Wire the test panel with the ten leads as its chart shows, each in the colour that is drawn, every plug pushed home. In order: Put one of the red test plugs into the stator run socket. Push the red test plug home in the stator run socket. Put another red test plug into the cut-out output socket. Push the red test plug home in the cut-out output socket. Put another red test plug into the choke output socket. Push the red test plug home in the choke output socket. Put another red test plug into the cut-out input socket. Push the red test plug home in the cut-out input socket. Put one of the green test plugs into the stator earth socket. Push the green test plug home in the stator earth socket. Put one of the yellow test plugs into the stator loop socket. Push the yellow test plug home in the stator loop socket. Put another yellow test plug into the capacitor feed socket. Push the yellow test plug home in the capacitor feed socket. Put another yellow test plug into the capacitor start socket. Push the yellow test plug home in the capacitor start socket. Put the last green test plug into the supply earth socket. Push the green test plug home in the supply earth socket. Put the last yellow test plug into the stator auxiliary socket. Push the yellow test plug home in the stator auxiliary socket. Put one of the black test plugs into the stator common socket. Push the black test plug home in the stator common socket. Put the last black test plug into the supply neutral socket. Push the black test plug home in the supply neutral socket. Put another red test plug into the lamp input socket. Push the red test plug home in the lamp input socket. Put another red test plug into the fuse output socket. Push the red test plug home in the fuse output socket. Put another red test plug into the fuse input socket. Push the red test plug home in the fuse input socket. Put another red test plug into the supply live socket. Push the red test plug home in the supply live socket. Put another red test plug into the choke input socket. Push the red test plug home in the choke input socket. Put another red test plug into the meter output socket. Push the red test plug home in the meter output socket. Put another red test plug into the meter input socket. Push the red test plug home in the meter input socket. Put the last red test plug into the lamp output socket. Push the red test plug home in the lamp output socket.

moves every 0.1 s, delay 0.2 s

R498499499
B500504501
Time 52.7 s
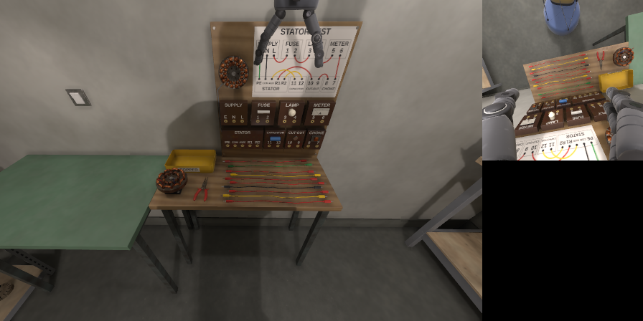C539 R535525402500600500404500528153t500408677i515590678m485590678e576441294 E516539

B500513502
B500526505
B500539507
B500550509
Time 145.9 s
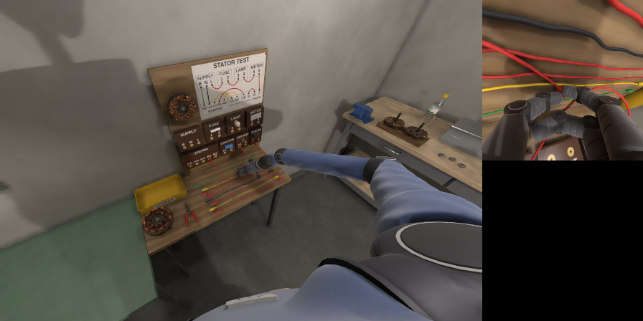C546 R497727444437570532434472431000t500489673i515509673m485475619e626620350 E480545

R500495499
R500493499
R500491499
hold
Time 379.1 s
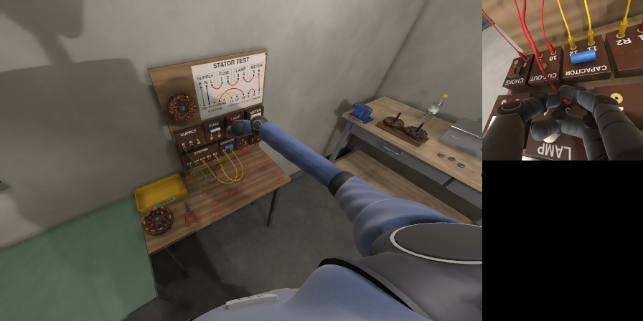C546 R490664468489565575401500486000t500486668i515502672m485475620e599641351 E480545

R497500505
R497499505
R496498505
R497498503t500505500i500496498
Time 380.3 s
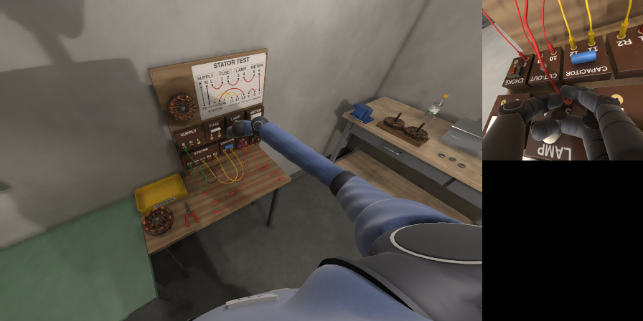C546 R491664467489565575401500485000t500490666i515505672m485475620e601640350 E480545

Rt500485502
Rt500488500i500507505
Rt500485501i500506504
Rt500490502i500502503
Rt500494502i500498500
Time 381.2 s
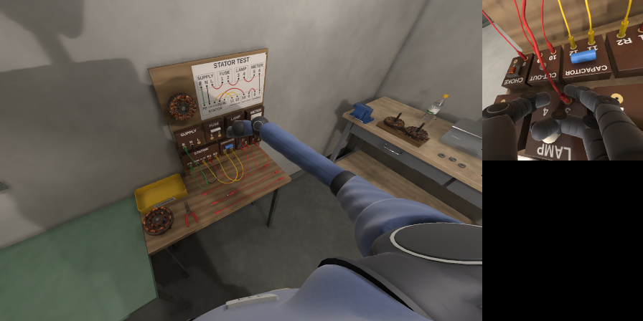C546 R491664467489565575401500485003t500468669i515511678m485475620e601640350 E480545

Ri500492496
Ri500492496
R500496497i500493497
R501490491i500496499
R502484483500499500500i500500501
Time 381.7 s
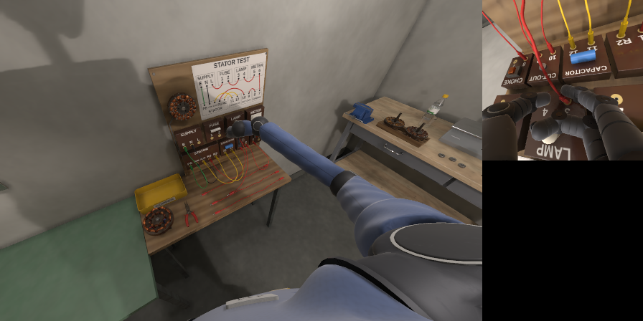C546 R491664467489565575401500485000t500468669i515505675m485475620e602640350 E480545

R509483471499495501500i500504503
R516486461499491502500e525507479
R522492454498487502500i500503501e541499475
R523496452497484502500e549493474
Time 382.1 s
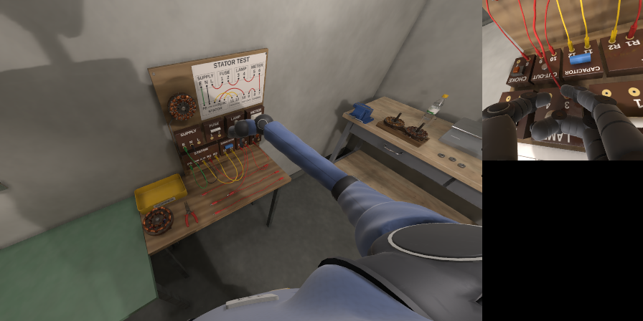C546 R495659456483565574402498479001t500468669i515507677m485475620e607644344 E480545

R517505455496481502500
R509513460496480502500
R501519467496480503500
R495525471496480503500
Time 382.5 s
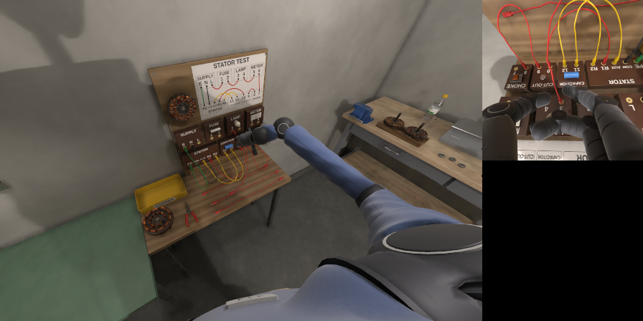C546 R501660439463567565411494455001t500468669i515508677m485475620e625641334 E480545

R492528474496480502500
R490530476496480502500
R489531477496480503500
R489531477496480503500
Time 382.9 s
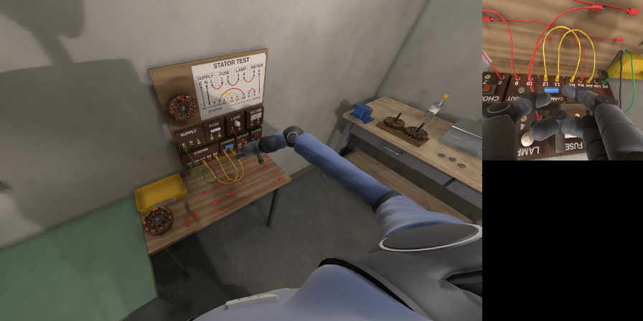C546 R498670429448568551424490436001t500468669i515508677m485475620e632640328 E480545

R489531477496480502500
R489531477495480501500
R488531477495480500500
R488530478496480500500
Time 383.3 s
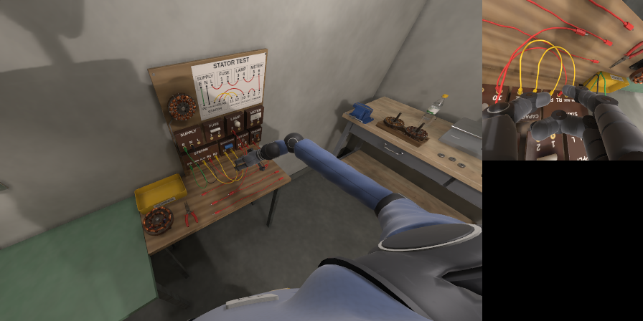C546 R493684419434569530446484418001t500468669i515508677m485475620e633641325 E480545

R488531478496480500500
R488531478495480500500
R489532480495481499500
R490535483496482499500
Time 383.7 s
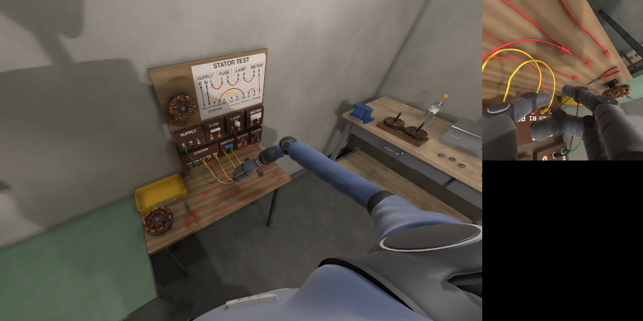C546 R488699408428570503474477406001t500468669i515508677m485475620e626642330 E480545

R492535488497485499500
R495533492497488499500
R497527495498491499500e478504512
R499520497499493499500e482504509
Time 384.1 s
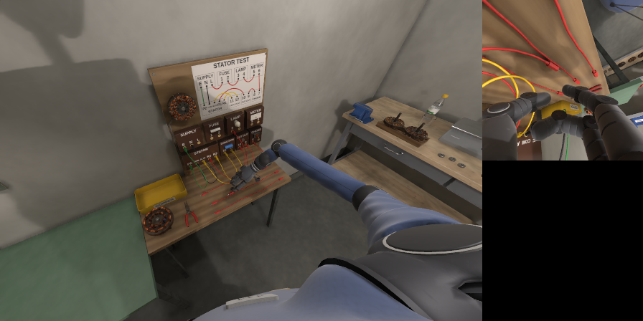C546 R485713403430570485494473404001t500468669i515508677m485475620e619644335 E480545

R499510498
hold
hold
hold
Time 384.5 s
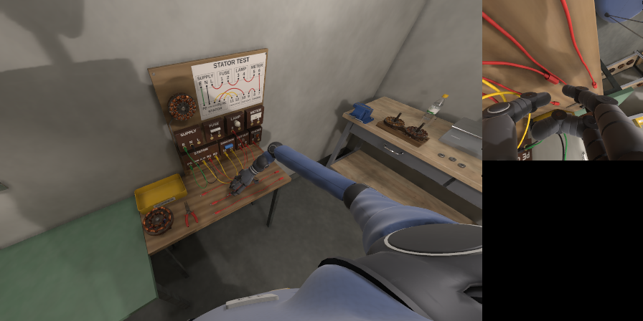C546 R485720401432570478502471404001t500468669i515508677m485475620e613645338 E480545

hold
hold
hold
R500499499
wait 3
Rt500495501i500492494
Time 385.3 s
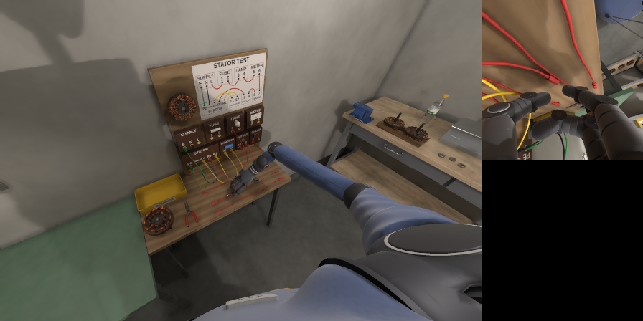C546 R485720402432570478501471404001t500468669i515508677m485475620e612645339 E480545

hold
Ri500492494
Ri500495496
Ri500497498
hold
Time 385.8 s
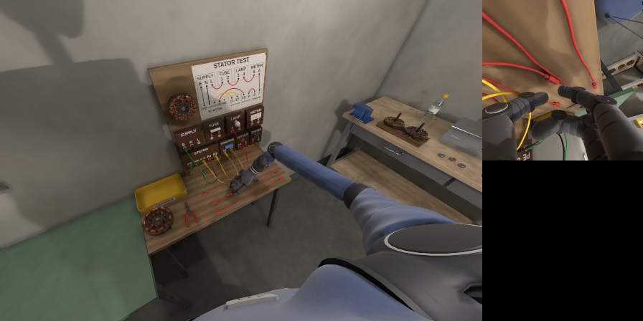C546 R485720402432570478501471404001t500463670i515498669m485475620e612645339 E480545

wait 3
R499507500500498499500
R498515500500496499500
R497517500
R498513499501499500500
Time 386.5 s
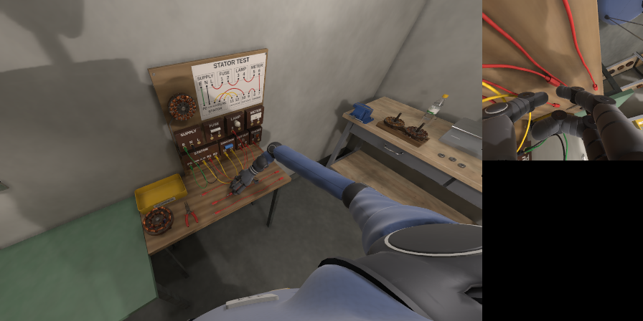C546 R485722402433570477503471404001t500463670i515498669m485475620e611645339 E480545

hold
R500500498
Rt500501499
Rt500501498
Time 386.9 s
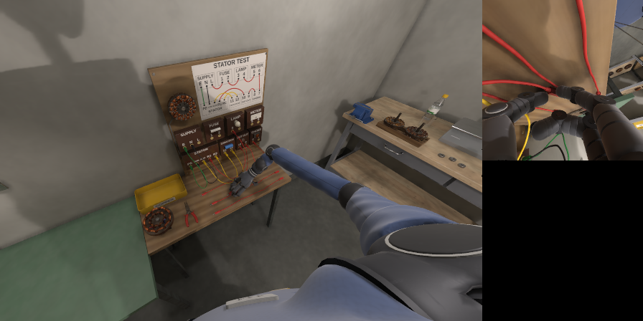C546 R485727402433570476505472404000t500463670i515498669m485475620e609646340 E480545

Rt500502497
Rt500500499
Rt500518500
Rt500515502
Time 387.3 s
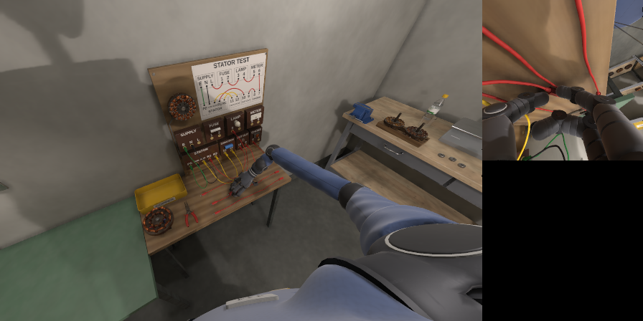C546 R485727402433570476505472404000t500465668i515498669m485475620e609646340 E480545

R500499499t500516501
Rt500518498
Rt500521494i500497498
Rt500520492i500493495
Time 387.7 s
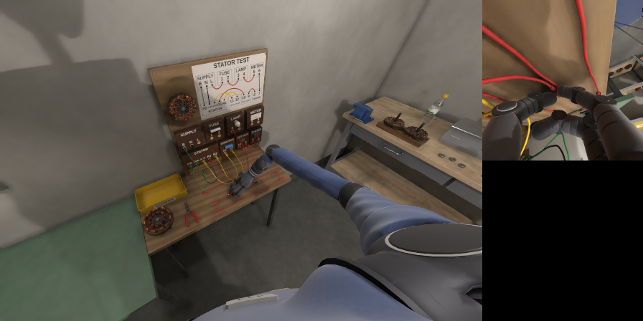C546 R485727402433570476505472404000t500481671i515502671m485475620e609646340 E480545

Ri500485491
Ri500483490
hold
hold
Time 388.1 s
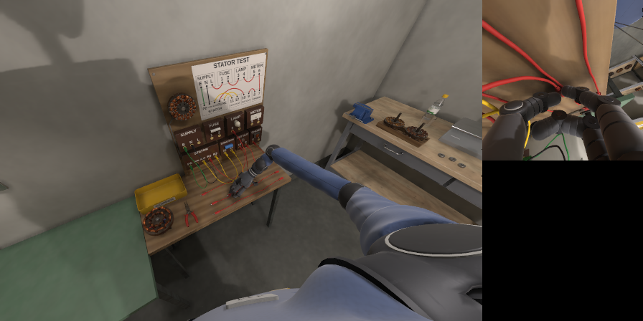C546 R485727402433570476505472404000t500486671i515507672m485475620e609646340 E480545

hold
R499498499
R499497499
R499496499
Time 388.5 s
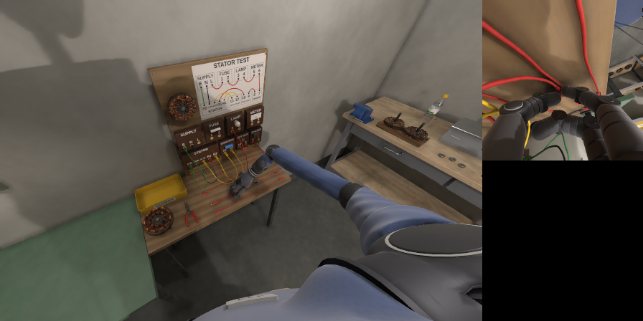C546 R485727402433570476505472404000t500486671i515506672m485475620e609646340 E480545

R500496499
R500496499
R499496499
R499493499
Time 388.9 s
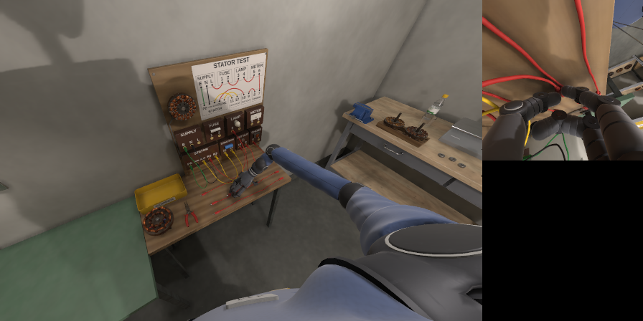C546 R485727402433570476505472404000t500486671i515506672m485475620e609646340 E480545

R499491499
R500493499
hold
hold
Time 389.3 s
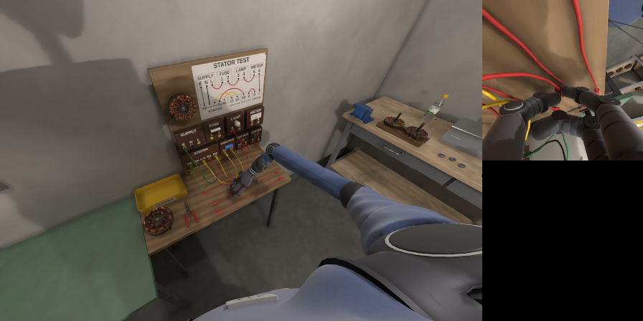C546 R485724402433571476504472404000t500486671i515506672m485475620e610645340 E480545

hold
R499487498500502500500
R499474499500505500500
R500465501499511499500
R501463504499516499500
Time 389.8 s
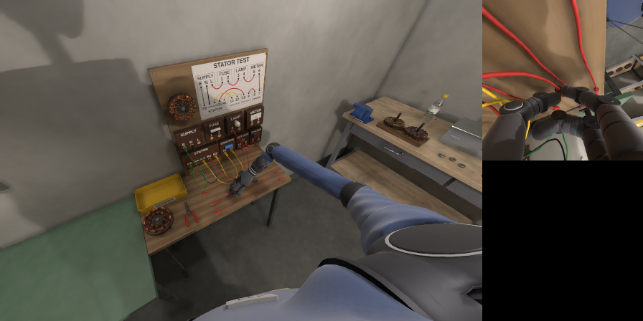C546 R485723402433570477504472404000t500486671i515506672m485475620e611645340 E480545

R500464508499518500500
R500468512499519500500
R499471513499519500500
R499472513499519500500
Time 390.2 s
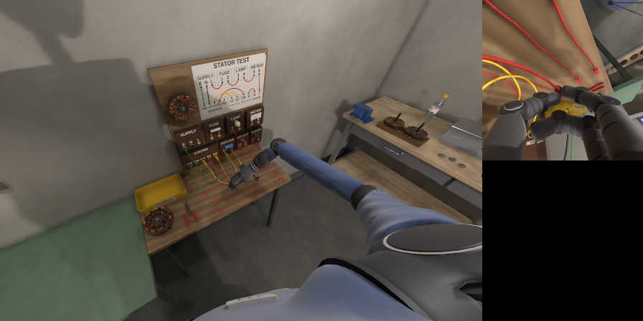C546 R485708405431571490484471406000t500486671i515506672m485475620e619644336 E480545

R499471513499520500500
R499471513499520500500e505504491
R499471513499519500500
R499472514499519500500
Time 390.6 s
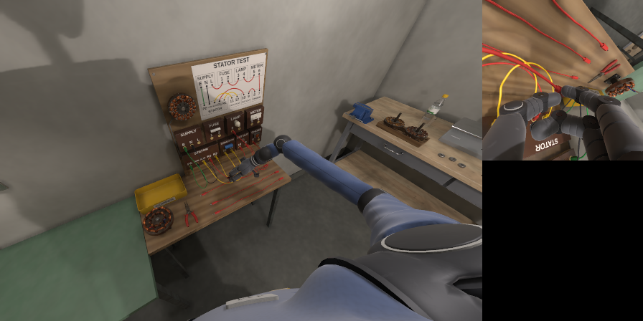C546 R485696411431572508458469415000t500486671i515506672m485475620e623644332 E480545

R499471514500520500500
R498471513500520500500
R498471514499519500500
R498472514499519500500
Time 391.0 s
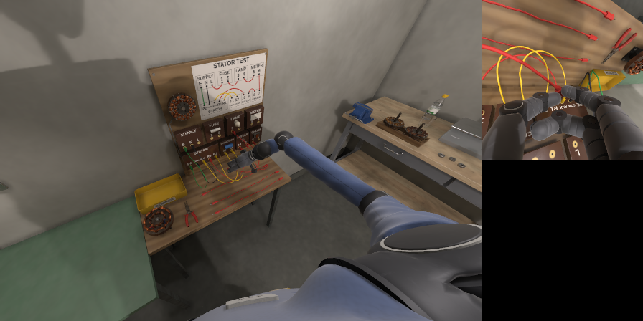C546 R485684419437572529433468433000t500486671i515506672m485475620e623645331 E480545

R497473515499520500500
R495474517499520500500
R491475522500519500500
R488479526500519500500
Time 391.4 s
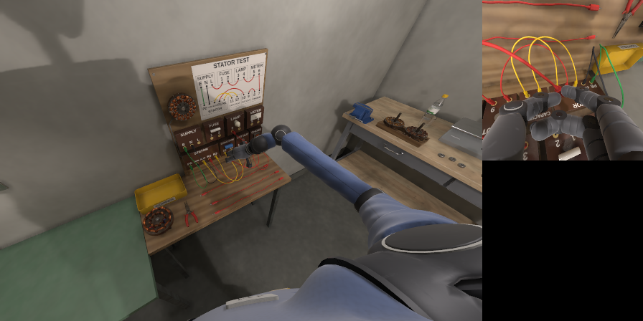C546 R485674425445573542419467452000t500486671i515506672m485475620e619645334 E480545

R484484529499517500500
R482488531499515500500
R483493528500512500500
R485497522500508499500
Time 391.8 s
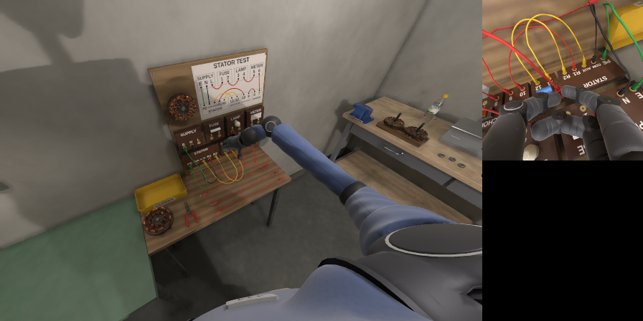C546 R481665437458573554409465476000t500486671i515506672m485475620e607645343 E480545

R489498515500505499500
R492497510500503500500
R496499504501502500500
hold
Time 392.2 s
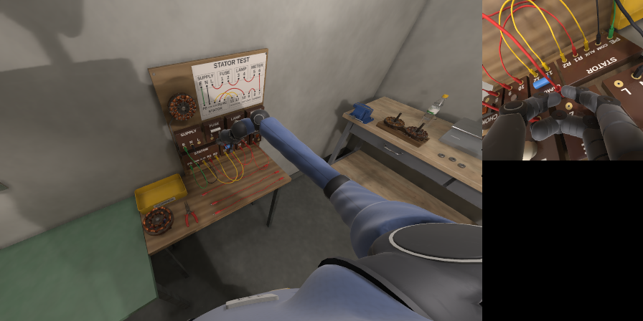C546 R475664448465574558407465489000t500486671i515506672m485475620e595644350 E480545

hold
hold
hold
R498494507500499500500
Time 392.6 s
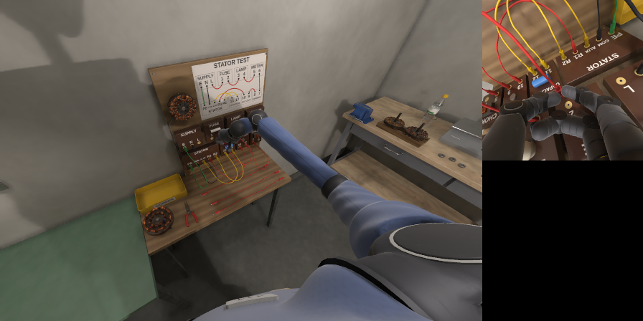C546 R474664449466573559407465489000t500486671i515506672m485475620e594645350 E480545

R497490514501498501500
R495491515
R494495511501499500500
R494497508
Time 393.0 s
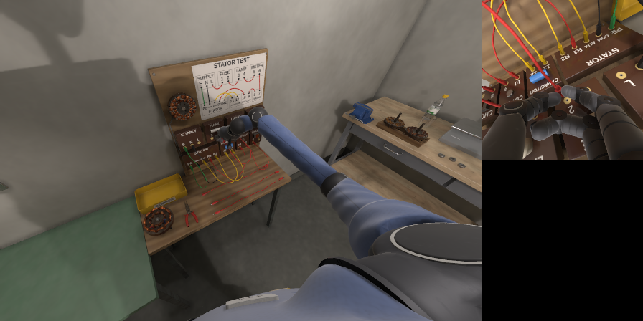C546 R474662453465572559407465488000t500486671i515506672m485475620e593643351 E480545

R495497506
R495497505
R495497504
R497498503
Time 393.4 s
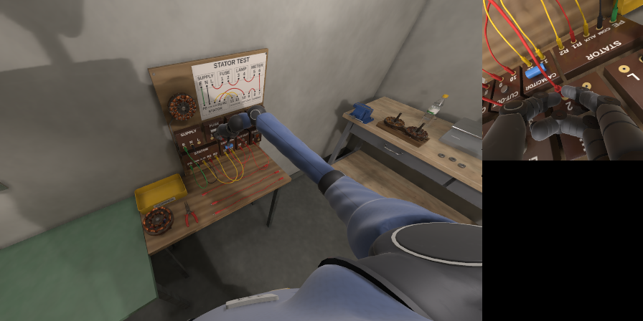C546 R471662457464572559407465487000t500486672i515506672m485475620e591642353 E480545

hold
hold
hold
hold
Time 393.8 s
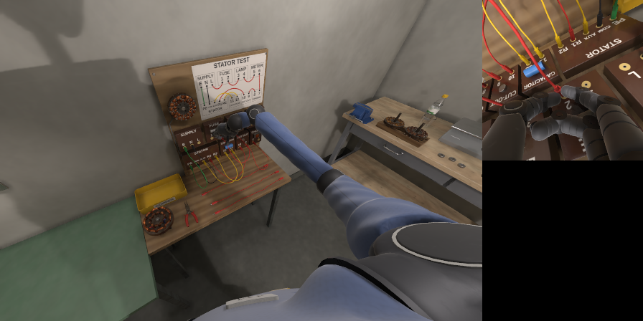C546 R471662458464572559407465487000t500486672i515506672m485475620e590642354 E480545

Rt500485501i500513505
Rt500488499i500517507
Rt500488499i500519507
Rt500493498i500507504
Rt500499499i500497501
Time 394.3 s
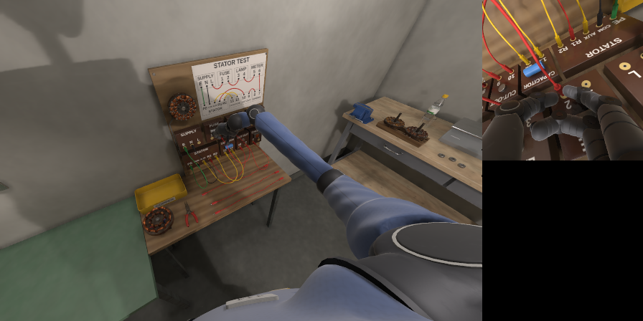C546 R471661459464572559407465487000t500477671i515514675m485475620e590642354 E480545

R499498498t500502499i500493500
Rt500504499i500494499
Ri500496499
hold
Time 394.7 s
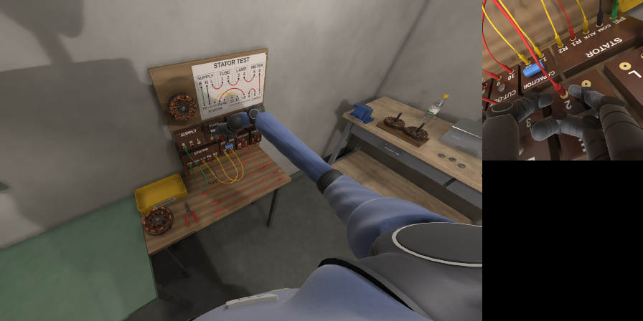C546 R471661458464572559407465487000t500474669i515517679m485475620e590642354 E480545

hold
hold
hold
R499498497
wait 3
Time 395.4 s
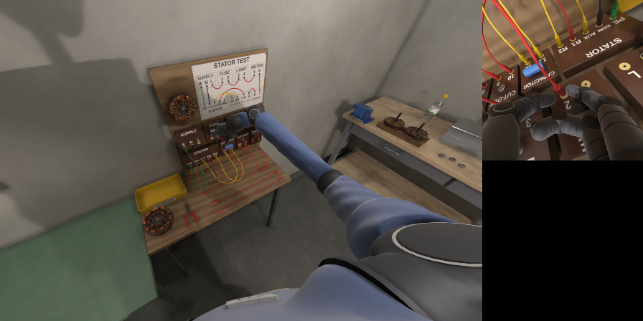C546 R471661458464572559407465487000t500476669i515515678m485475620e590642354 E480545

R502497495500501500500
R504497492
R505500490501502501500
R505503490501502501500
R503505492501502500500
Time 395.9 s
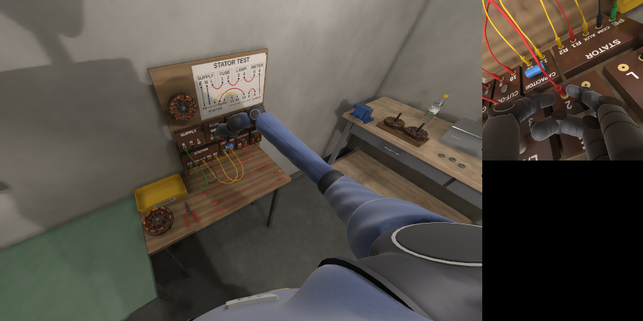C546 R472661456465572560407464488000t500476669i515515678m485475620e592643352 E480545

R502506496501501500500
R500504498
hold
hold
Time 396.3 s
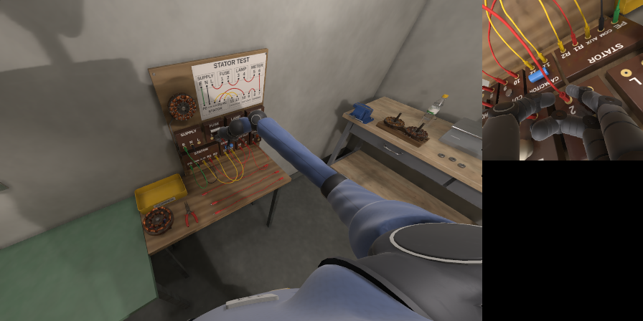C546 R473664454466571561407464490000t500476669i515515678m485475620e594644350 E480545

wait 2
Rt500513499i500485493
hold
Ri500488494
Rt500505500i500492496
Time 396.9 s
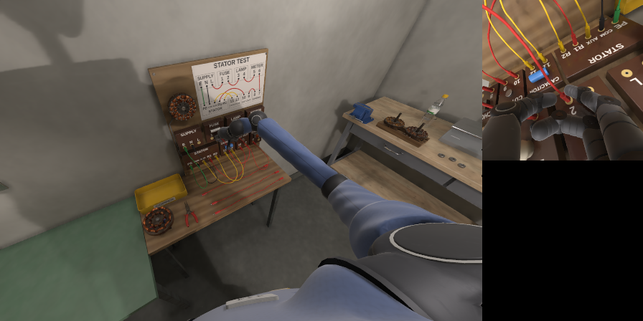C546 R473664454465571562407464489000t500482669i515508675m485475620e594644350 E480545

Rt500508497i500489493
Rt500510494i500486491
Ri500484490
Rt500509494i500483489
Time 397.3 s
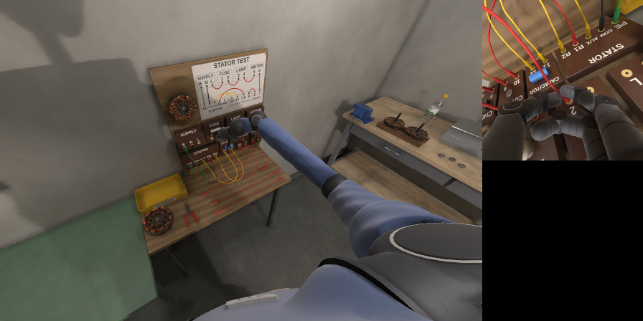C546 R473664454465571562407464489000t500488668i515504673m485475620e594644350 E480545

Rt500510494
hold
hold
R498498500
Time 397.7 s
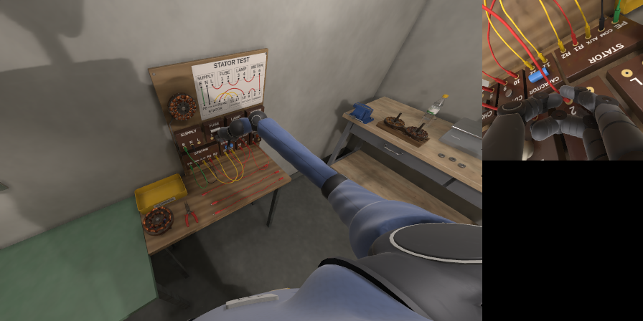C546 R473664454465571562407464489000t500488667i515504672m485475620e594644350 E480545

R496498502
R495498504
R495498506
R495497507t500503500i500494498
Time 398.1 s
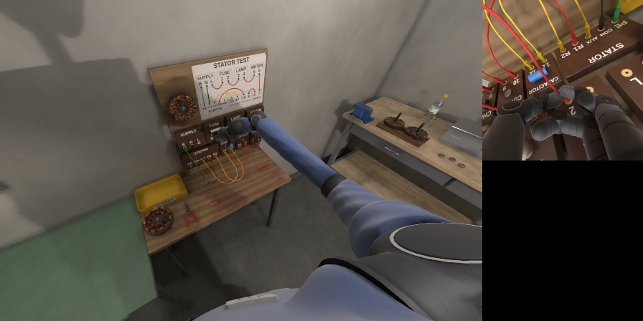C546 R473664455466571561407464489000t500488667i515504672m485475620e593644350 E480545

R494497507t500506499i500491498
Rt500510497i500488497
R496500505t500513494i500487495
R497501505t500517491i500485493
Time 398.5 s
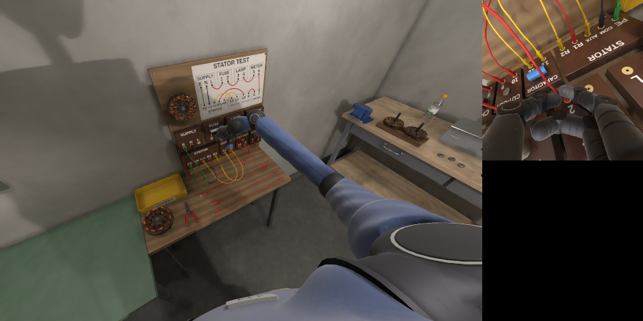C546 R471664457466571561407464489000t500487668i515503672m485475620e591644352 E480545

Rt500518491i500484491
R496500505
R496499505
R497498503t500503501i500497498
R498499501t500506498i500494496
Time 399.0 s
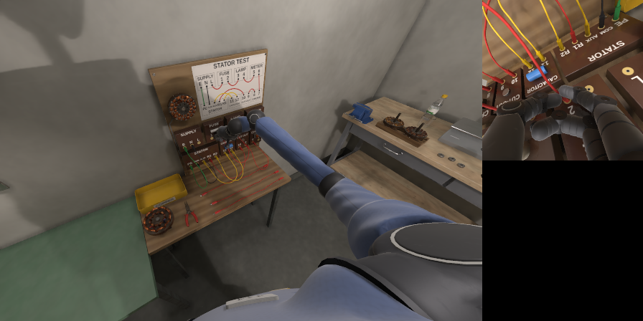C546 R471664457466571561407464489000t500487667i515503672m485475620e591644352 E480545

R499499500t500509496i500492494
Rt500511494i500489493
R499498499t500512493i500485491
R498498499t500512493i500484491
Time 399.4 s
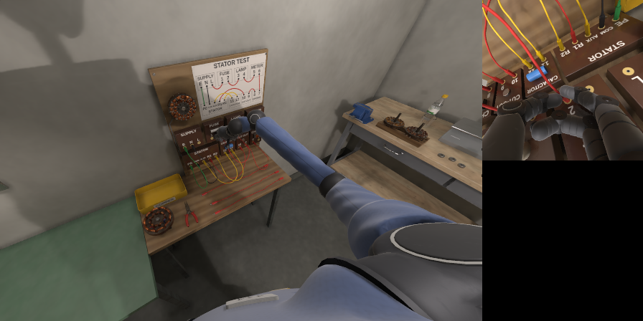C546 R472664457466571561407464490000t500488667i515504672m485475620e592644351 E480545

hold
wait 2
Rt500484502i500507505
Rt500485502i500506505
Rt500487500
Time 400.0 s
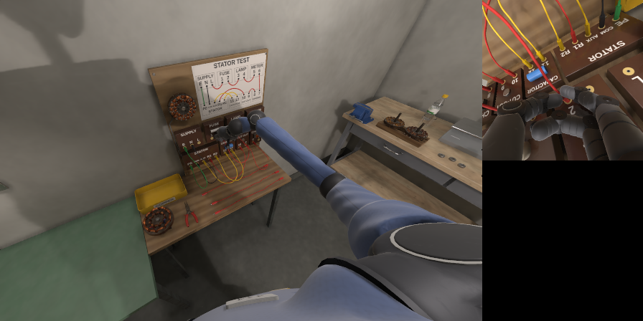C546 R472664456466571561407464490000t500488667i515504671m485475620e592644351 E480545

Rt500485501i500506505
Rt500491502i500504504
Rt500495502i500502503
Rt500500501i500498499
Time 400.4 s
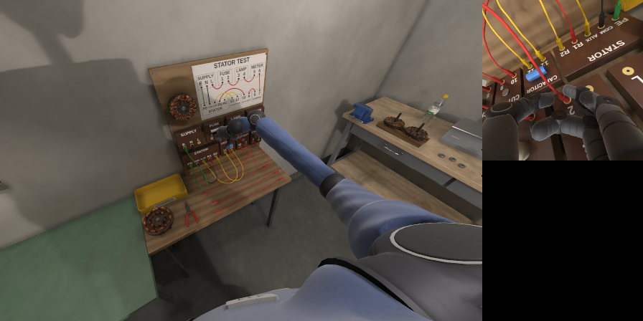C546 R472664456466571562407464489002t500469668i515511678m485475620e593644351 E480545

Ri500496498
Rt500501500
Rt500501500i500496497
Ri500494495
Ri500493495
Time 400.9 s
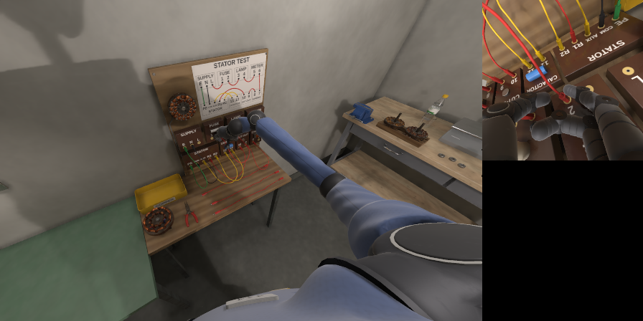C546 R472664456465571562407464489002t500468670i515510677m485475620e593644351 E480545

Ri500494496
R501496498i500496499
R504489493i500499502
R508482485i500502503
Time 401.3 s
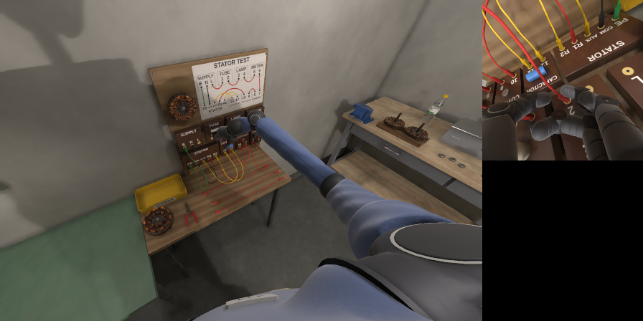C546 R472664456465571562407464489000t500468670i515505673m485475620e593644351 E480545

R514483473500501500500i500504504
R520488462500502499500i500504502
R524491455500503499500i500502500e521507484
R525494451500503499500e526502485
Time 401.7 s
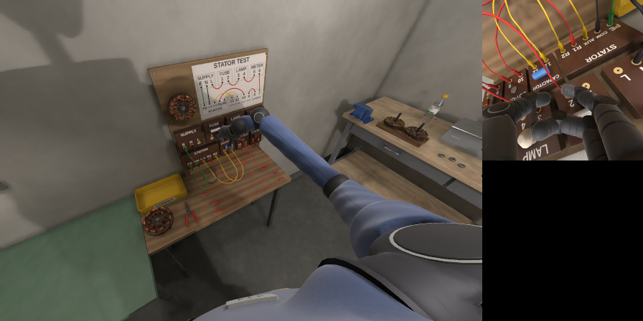C546 R477659448466571562407464490001t500468670i515508677m485475620e596644349 E480545

R527495451500504499500e540482495
R529498454499505499500e544473499
R535506462499509499500e536482493
R539515473499512499500
